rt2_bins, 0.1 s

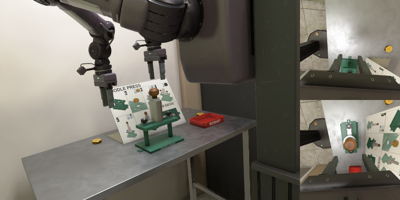R 469 -41 315, 0 0 -100, 100 0 0, 70. L 462 218 246, 0 0 -100, 100 0 0, 44. Base. Camera -364 579 421, 81 -55 -20, -58 -81 -11

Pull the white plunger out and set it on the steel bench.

0 129 134 115 128 128 128 93 128 128 128 128 128 128 153 128 128 128
